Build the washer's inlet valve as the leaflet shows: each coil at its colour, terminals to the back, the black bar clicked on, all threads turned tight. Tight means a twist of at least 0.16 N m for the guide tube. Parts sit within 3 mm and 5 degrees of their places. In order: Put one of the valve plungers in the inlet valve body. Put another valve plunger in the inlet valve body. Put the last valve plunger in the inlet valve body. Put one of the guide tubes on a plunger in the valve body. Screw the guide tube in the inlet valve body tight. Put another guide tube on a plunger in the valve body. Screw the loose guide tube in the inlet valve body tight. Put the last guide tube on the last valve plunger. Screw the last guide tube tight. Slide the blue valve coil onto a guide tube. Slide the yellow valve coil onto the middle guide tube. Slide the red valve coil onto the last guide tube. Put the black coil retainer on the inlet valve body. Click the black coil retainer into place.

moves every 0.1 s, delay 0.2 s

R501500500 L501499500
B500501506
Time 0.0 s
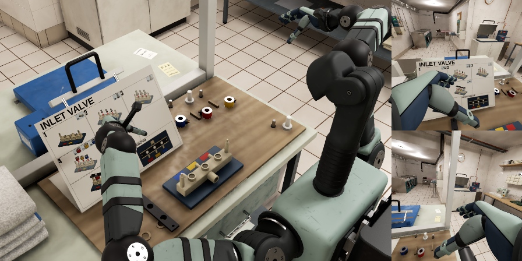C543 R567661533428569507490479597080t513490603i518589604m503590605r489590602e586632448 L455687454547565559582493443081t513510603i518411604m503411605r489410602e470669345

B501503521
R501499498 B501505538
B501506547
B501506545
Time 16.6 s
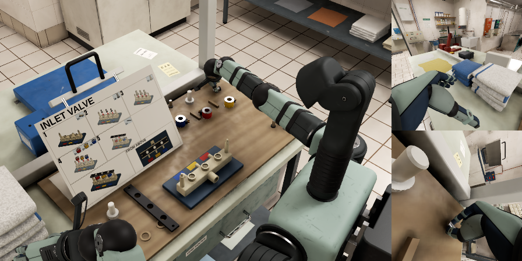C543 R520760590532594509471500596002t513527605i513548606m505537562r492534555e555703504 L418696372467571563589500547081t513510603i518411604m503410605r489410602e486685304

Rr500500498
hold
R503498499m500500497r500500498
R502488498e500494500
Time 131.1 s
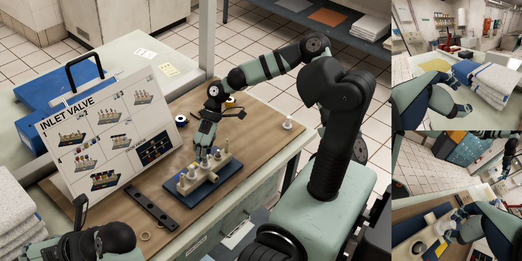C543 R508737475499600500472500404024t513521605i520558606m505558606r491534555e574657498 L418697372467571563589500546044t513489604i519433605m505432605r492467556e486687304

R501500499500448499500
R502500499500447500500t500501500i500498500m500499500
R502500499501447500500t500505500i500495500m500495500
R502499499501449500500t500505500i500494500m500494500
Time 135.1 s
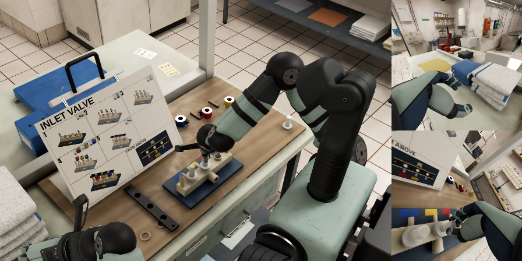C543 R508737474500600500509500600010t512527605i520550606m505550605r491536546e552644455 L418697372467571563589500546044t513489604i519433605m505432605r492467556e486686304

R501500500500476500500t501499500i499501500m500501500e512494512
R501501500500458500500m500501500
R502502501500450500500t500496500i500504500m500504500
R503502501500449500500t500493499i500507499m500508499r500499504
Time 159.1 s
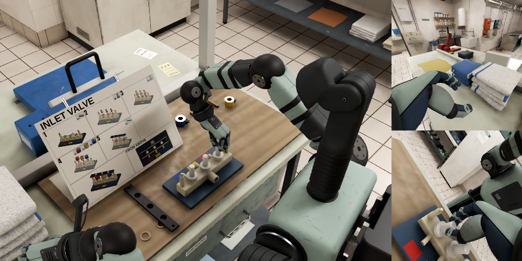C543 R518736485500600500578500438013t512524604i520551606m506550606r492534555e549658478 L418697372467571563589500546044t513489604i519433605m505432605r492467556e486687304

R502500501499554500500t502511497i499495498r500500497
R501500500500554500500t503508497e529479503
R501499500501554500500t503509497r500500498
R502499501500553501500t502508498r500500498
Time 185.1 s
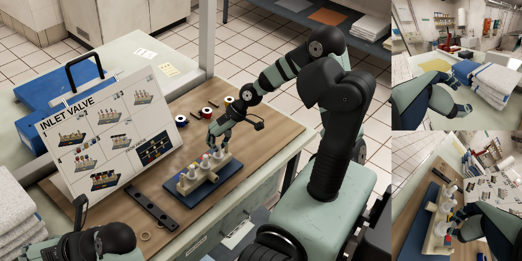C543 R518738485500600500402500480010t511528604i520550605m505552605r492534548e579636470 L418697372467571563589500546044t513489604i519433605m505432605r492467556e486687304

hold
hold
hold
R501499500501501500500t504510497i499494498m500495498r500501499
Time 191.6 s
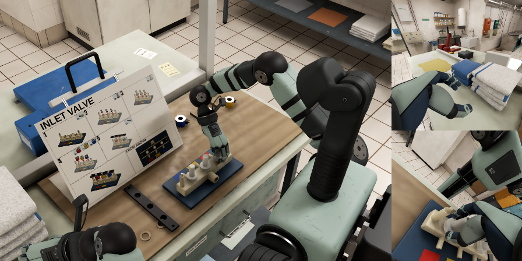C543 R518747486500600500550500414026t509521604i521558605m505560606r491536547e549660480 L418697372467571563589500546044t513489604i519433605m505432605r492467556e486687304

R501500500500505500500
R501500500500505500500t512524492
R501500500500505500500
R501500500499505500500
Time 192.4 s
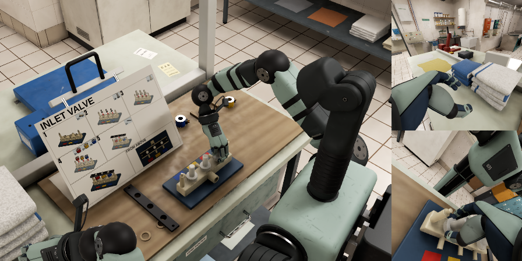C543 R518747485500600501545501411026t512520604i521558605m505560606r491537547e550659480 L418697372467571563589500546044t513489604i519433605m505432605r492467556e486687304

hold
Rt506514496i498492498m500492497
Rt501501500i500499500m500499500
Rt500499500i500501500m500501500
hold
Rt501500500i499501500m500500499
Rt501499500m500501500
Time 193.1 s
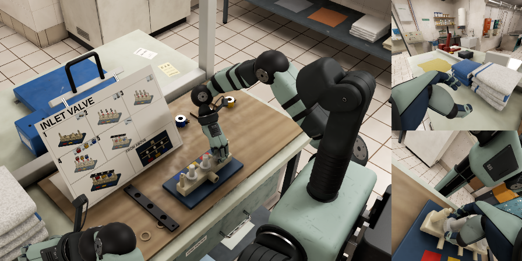C543 R518747485500600501544500410030t511518604i521560606m505562606r491537547e550659480 L418698372467571563589500546044t513489604i519433605m505432605r492467556e486687304

Rt501496500i500504500m500504500
Rt502492500i499508500m500508500r500499504
Rt501493500i499509499r500497505
Rt500496500i499504499m500502499r500498505
Rt500499500m500499500r500499504
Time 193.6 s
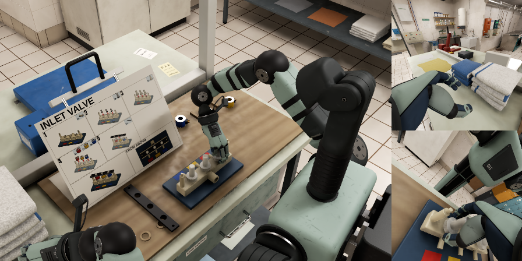C543 R518747485500600501544500410044t513512604i520567606m505569606r491535550e550659480 L418698372467571563589500546044t513489604i519433605m505432605r492467556e486687304

Ri500499500r500500504
hold
hold
R502486500
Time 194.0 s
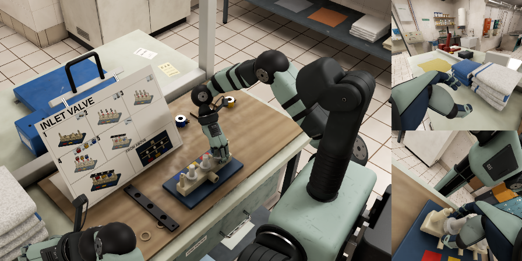C543 R518747485500600501544500410045t513511604i520568605m505568606r491534555e550659480 L418697372467571563589500546044t513489604i519433605m505432605r492467556e486687304

R502471501
R500463505
R498463509500501500500t500499500i500502500m500502499
R497474512499511498500t500495500i500505500m500505499
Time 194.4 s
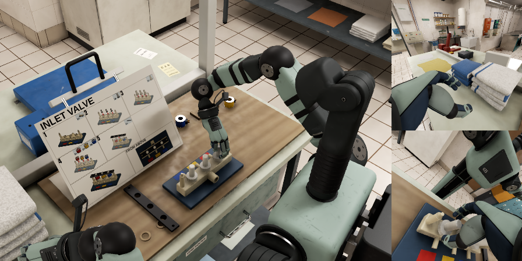C543 R518739486500600501544500410044t513511604i520568605m505568606r491534555e553656481 L418698372468571563589500546044t513489604i519433605m505432605r492467556e486687304

R496487513498522496500m500504500
R495495515498528495500
R494498517498530495500
R494500519498531495500
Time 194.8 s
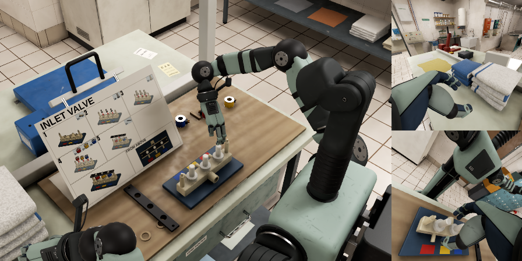C543 R516729492505600498518497402053t512506604i520572605m505572605r491534555e565658492 L418697372467571563589500546044t513489604i519433605m505432605r492467556e486687304

R493502520498531495500
R493503521498531495500
R493503522498530495500
R493503522499530495500
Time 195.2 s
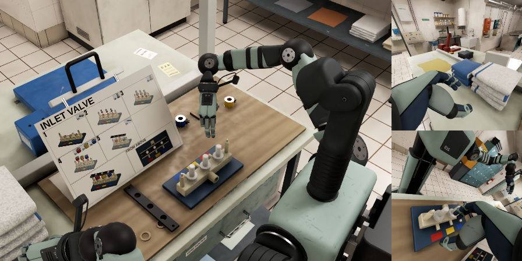C543 R512730500511599491471495404054t512506604i520572605m505572605r491534555e571662499 L418697372467571563589500546044t513489604i519433605m505432605r492467556e486687304

R492504522499531495500
R492504522498531495500
R493504521498531495500
R494505521498530496500
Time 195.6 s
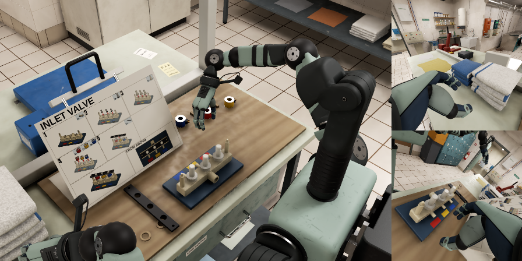C543 R508732510514598483431497428054t512506604i520573605m505572605r491534555e575664502 L418697372467571563589500546044t513489604i519433605m505432605r492467556e486687304

R493505522497530497500
R494505522495531499500
R494506522495531501500
R495506522495530502500
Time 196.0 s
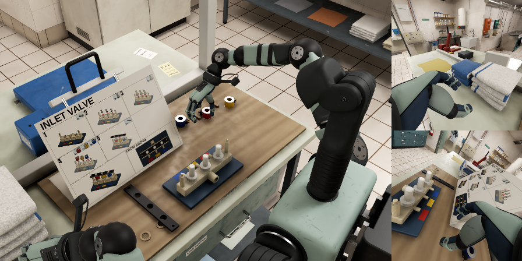C543 R505734519508596472406499467054t512506604i520573605m505572605r491534555e579664504 L418698372467571563589500546044t513489604i519433605m505432605r492467556e486687304

R495506521495530502500
R494507521494531502500
R494507521494531502500
R494507521495531502500
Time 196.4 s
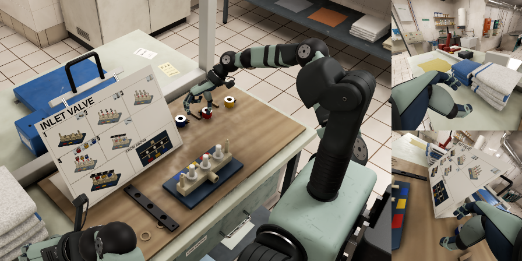C543 R501737528491593464401496513054t512506604i520573605m505572605r491534555e584666506 L418697372467571563589500546044t513489604i519433605m505432605r492467556e486687304

R494507520495531502500
R494508520495530502500e501505503
R494508519495530501500
R495508516495527501500
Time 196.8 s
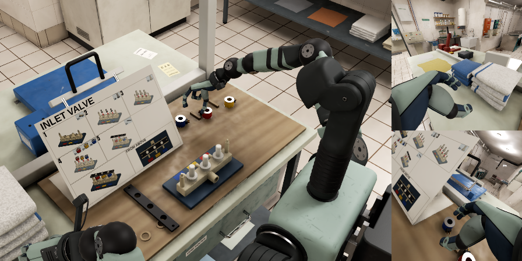C543 R498740536474590464414496552054t512506604i520573605m505572605r491534555e586666507 L418697372467571563589500546044t513489604i519433605m505432605r492467556e486687304

R496508512496523501500
R496513508497516501500
R495516504499508501500
R497515501
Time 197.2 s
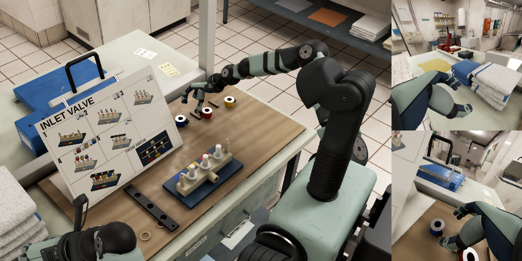C543 R495744543461587471440500580054t512506604i520573605m505572605r491534555e584667507 L418697372467571563589500546044t513489604i519433605m505432605r492467556e486687304

R498510499500501500500
R500505499
R501502499
hold
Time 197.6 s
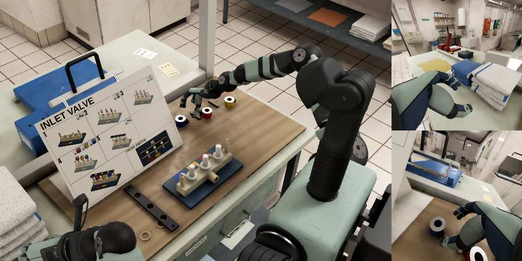C543 R493750543459587472444500583054t512506604i520573605m505572605r491534555e580671508 L418697372467571563589500546044t513489604i519433605m505432605r492467556e486687304

R501500499
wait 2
R496505496500499501500
R490510492
R488512491
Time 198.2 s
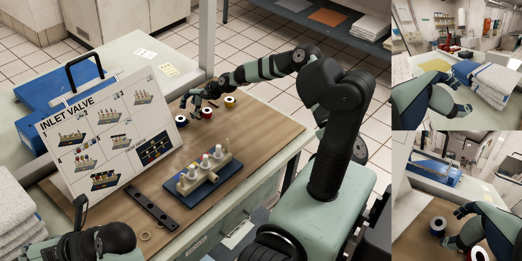C543 R493751543459587472444500583054t512506604i520573605m505572605r491534555e579671508 L418697372467571563589500546044t513489604i519433605m505432605r492467556e486687304

R490511491
R493508493
R496505496
R499503498
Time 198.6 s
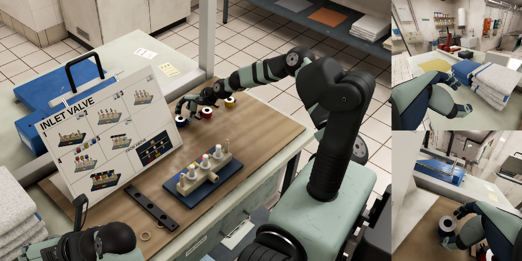C543 R488756540459587472443500582054t512506604i520573605m505572605r491534555e575674508 L418698372467571563589500546044t513489604i519433605m505432605r492467556e486687304

R500501499
hold
hold
Rt500503500i500497500m500498500
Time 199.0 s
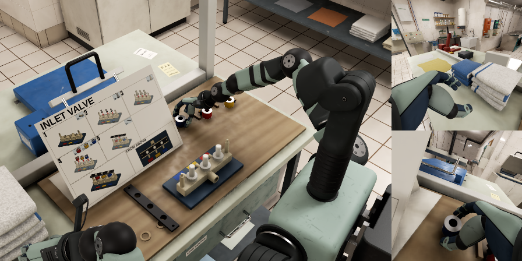C543 R486757539459587472443500582054t512506604i520573605m505572605r491534555e574675508 L418697372467571563589500546044t513489604i519433605m505432605r492467556e486687304

Rt500506500i500494500m500495500
R501499500
Rt500505500i500495500m500495500
Rt500504500i500495500m500495500
Rt500504500i500495500m500495500
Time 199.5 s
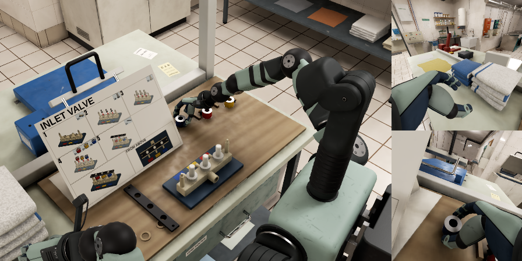C543 R486757539459587472443500582044t513511604i520567605m505568605r491534555e574675508 L418697372467571563589500546044t513489604i519433605m505432605r492467556e486687304

Rt500504500i500496500m500495500
Rt500504500i500496500m500495500
Rt500504500i500496500m500495500
Rt500499500i500496500m500495500
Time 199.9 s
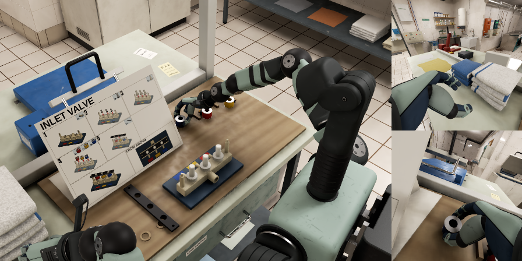C543 R486757539459587472443500582034t513515604i520562605m505562605r491534555e574675508 L418697372467571563589500546044t513489604i519433605m505432605r492467556e486687304

Rt500504499i500499500m500498499
Rt501511498i500497499m500497498r500500498
Rt501517497i499496499m500495498
Rt501515497i499495499r500500498
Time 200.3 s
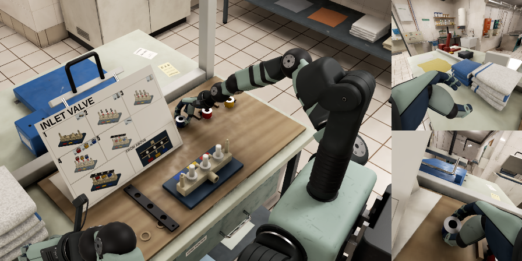C543 R486757539459587472443500582031t513515604i520560605m505559605r491534555e574675508 L418697372467571563589500546044t513489604i519433605m505432605r492467556e486687304

Ri499493499m500492498r500500498
Rr500500498
Rr500500498
R501497499r500500498
R502487499
R503476497r500501498
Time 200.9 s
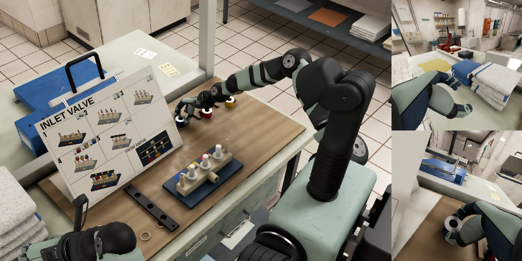C543 R486757539459587472443500582029t513518604i520560605m505559605r491534551e574675508 L418697372467571563589500546044t513489604i519433605m505432605r492467556e486687304

R507472487500503500500
R511474476500508500500
R517474462500512500500r500501498
R521474450499515500500
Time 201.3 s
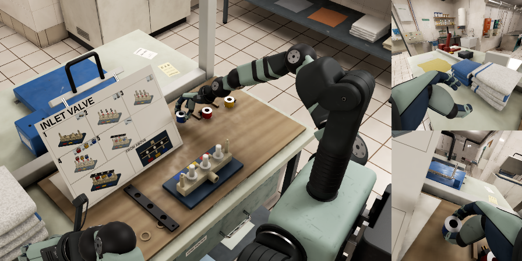C543 R488748535458587473446500584029t513518604i520559605m505559605r491535549e578665505 L418697372467571563589500546044t513489604i519433605m505432605r492467556e486687304

R521475445499516500500
R520476443500517500500
R515477441500517499500
R511478439500518499500
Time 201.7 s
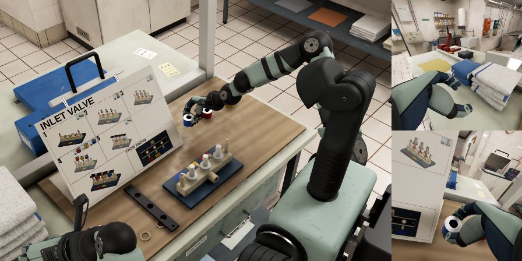C543 R496737514452586483466500594029t513518604i520559605m505559605r491536547e581650493 L418697372467571563589500546044t513489604i519433605m505432605r492467556e486687304

R506481438500518500500
R501483438500518500500
R498485440499517499500
R497488445499516500500e478498451
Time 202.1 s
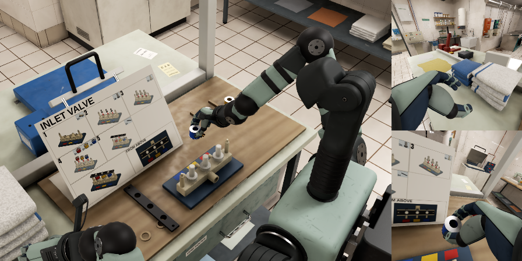C543 R500729492450586495488499599029t513518604i520559605m505559605r491536547e572639473 L418698372467571563589500546044t513489604i519433605m505432605r492467556e486687304

R497492455499514500500e478506473
R498498467499511500500e478510487
R499506480499506500500e481510492
R500512490
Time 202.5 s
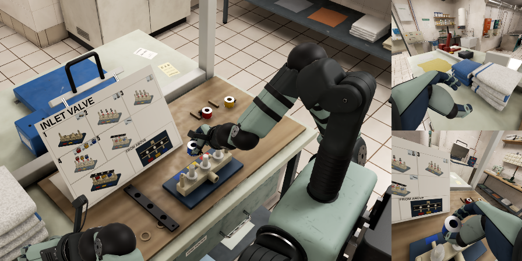C543 R498723468450586508514499599029t513518604i520559605m505559605r491536547e561638451 L418698372467571563589500546044t513489604i519433605m505432605r492467556e486686304

R501512496
R501509499
R502505500
R502502500
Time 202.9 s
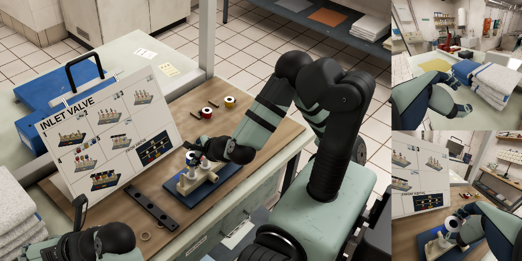C543 R498728464450586509518500598029t513518604i520559605m505559605r491536547e556641450 L418698372467571563589500546044t513489604i519433605m505432605r492467556e486686304

hold
R501500501
hold
hold
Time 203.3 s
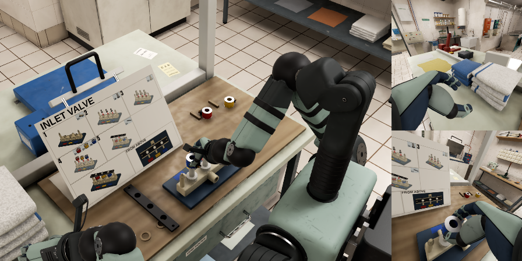C543 R498729464450586509517500598029t513518604i520559605m505559605r491536547e556641450 L418698372467571563589500546044t513489604i519433605m505432605r492467556e486686304

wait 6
Re497503502
Re495506509
Re492508514
R502501500500501499500e491508511
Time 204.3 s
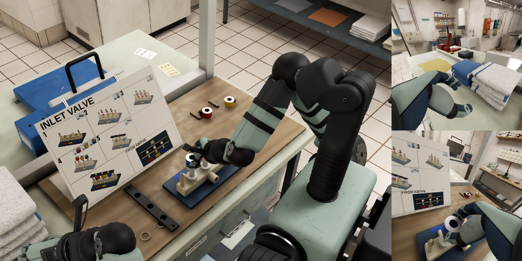C543 R498729464450586509517500598029t513518604i520559605m505559605r491536547e555642450 L418698372467571563589500546044t513489604i519433605m505432605r492467556e486686304

R501504500501501497500e491506499
R500508500502501497500e492505490
R501511500e493505489
R502513500e493505492
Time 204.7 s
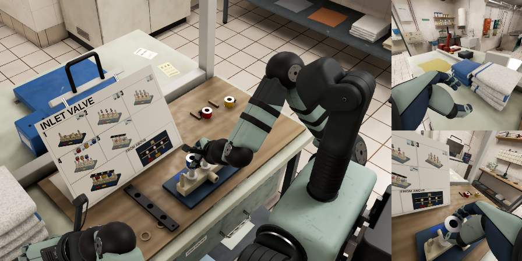C543 R498730464452587510518499598029t513518604i520559605m505559605r491536547e552644454 L418697372467571563589500546044t513489604i519433605m505432605r492467556e486686304

R502513501
R502513501
R501513500
R501511500
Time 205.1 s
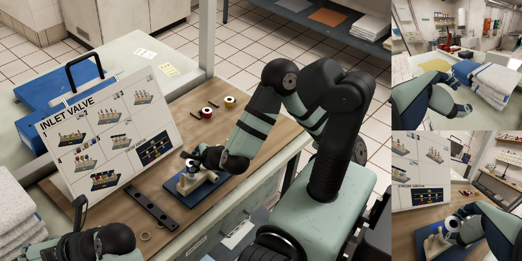C543 R497736464454588511519497598029t513518604i520559605m505559605r491536547e548647450 L418697372467571563589500546044t513489604i519433605m505432605r492467556e486686304

R501508500e493508503
R502505500e494507505
R502503500
hold
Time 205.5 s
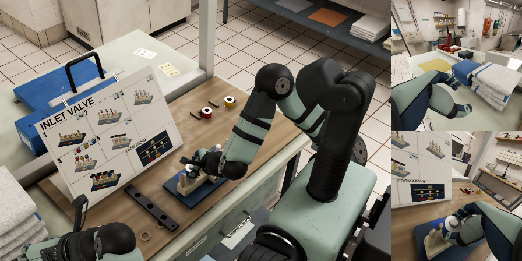C543 R497741464454588511519497598029t513518604i520559605m505559605r491536547e546650451 L418698372468571563589500546044t513489604i519433605m505432605r492467556e486687304

R502500500t499513497
hold
hold
hold
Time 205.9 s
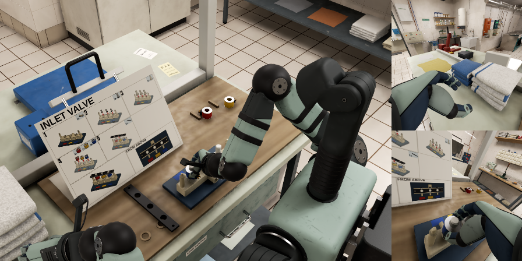C543 R497741464454588511519497598029t513518604i520559605m505559605r491536547e545650451 L418697372467571563589500546044t513489604i519433605m505432605r492467556e486686304

hold
Rt500508499i500496499m500495499
Rt500501500i500499500m500499500
Rt500499500i500501500m500501500
hold
Rt500499500i500501500m500501500
Ri500501500m500501500
Rt500496500i500504500m500505500
Rt500493500i500508500m500510499r500499503
Rt500494500m500511499r500498505
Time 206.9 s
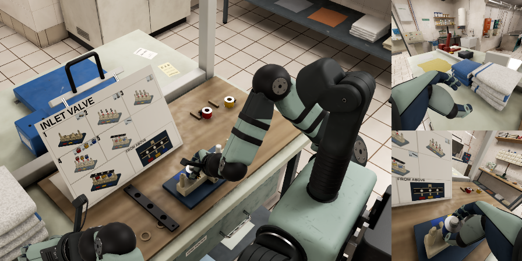C543 R497741464454588511519497598033t513515604i520562605m505561606r491536547e545650451 L418698372467571563589500546044t513489604i519433605m505432605r492467556e486686304

Rt500497500m500509499r500498506
Rr500499505
Rm500502500
R502495501
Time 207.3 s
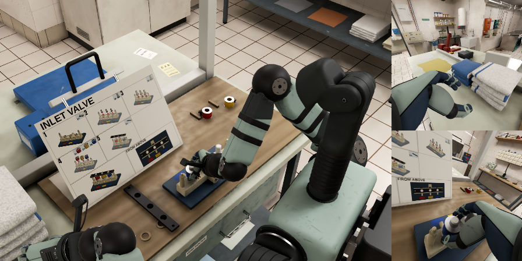C543 R497742464454588511519497598048t512509604i520569605m505572605r491534553e545651451 L418698372467571563589500546044t513489604i519433605m505432605r492467556e486686304

R504484501m500499500e512488496
R507475504500498500500t500497500i500504500m500502500e522479495
R510474512500495499500m500500501r500500501e526479507
R512480526500491498500t500497500
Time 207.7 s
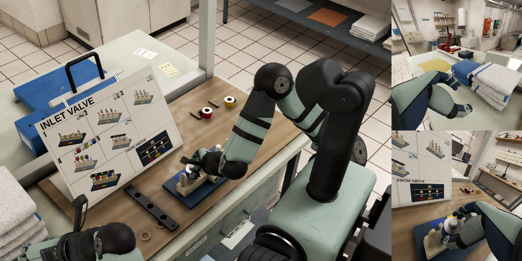C543 R498739464454588511519497598049t512509604i520569605m505573605r491534555e547648451 L418698372468571563589500546044t513489604i519433605m505432605r492467556e486686304

R516487545500485497500m500499500
R519491558500481497500
R522493562500479497500
R523494562501479496500
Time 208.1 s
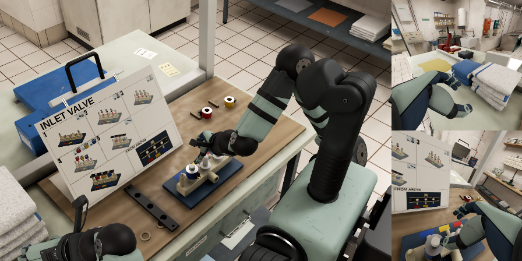C543 R502730475455589505505497600054t512506604i520573605m505573605r491534556e561640462 L418698372467571563589500546044t513489604i519433605m505432605r492467556e486686304

R523496562501479496500
R522498563501478496500e576541557
R522501563502478496500e568548544
R523505563502478496500
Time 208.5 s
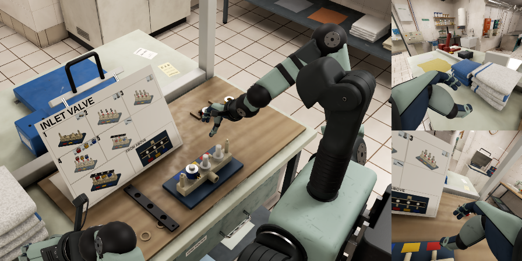C543 R511728501461592491473498596054t512506605i520573605m505573605r491534556e590646491 L418697372468571563589500546044t513489604i519433605m505432605r492467556e486687304

R522509561502478496500
R521512560503479497500
R521514559504479497500
R520516559503479497500
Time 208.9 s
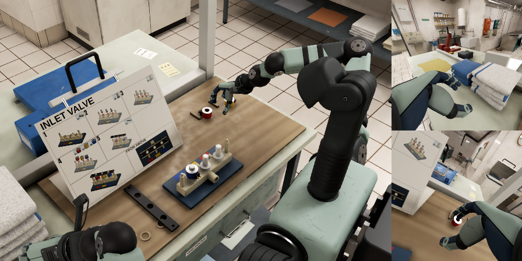C543 R522731531472594480440499580054t512506605i520573605m505573605r491534556e616668506 L418697372467571563589500546044t513489604i519433605m505432605r492467556e486687304

R520517558503479497500
R519517554503480497500
R516515546503483498500
R512514535503487499500
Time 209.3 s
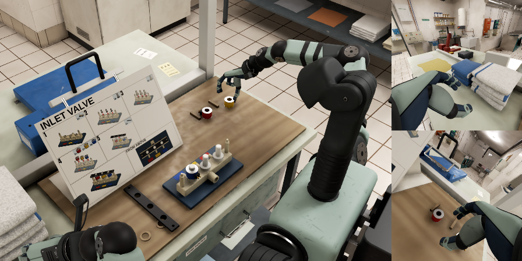C543 R529738554481595476420499561054t512506605i520573605m505573605r491534556e613673510 L418697372467571563589500546044t513489604i519433605m505432605r492467556e486687304

R508517520502493499500
R504519508501497500500
R501514501
R501509499500500500500
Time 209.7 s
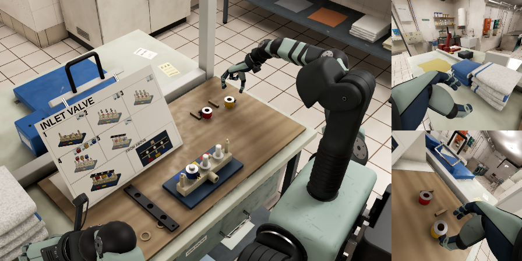C543 R535747570489597477410500543054t512506605i520573605m505573605r491534556e601681514 L418697372467571563589500546044t513489604i519433605m505432605r492467556e486687304

R500504499
R500501499
R500500499
hold
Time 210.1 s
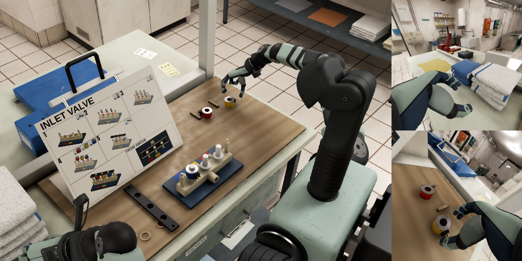C543 R535750570489597476409500542054t512506605i520573605m505573605r491534556e600682515 L418697372467571563589500546044t513489604i519433605m505432605r492467556e486687304

hold
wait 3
R500499498
hold
hold
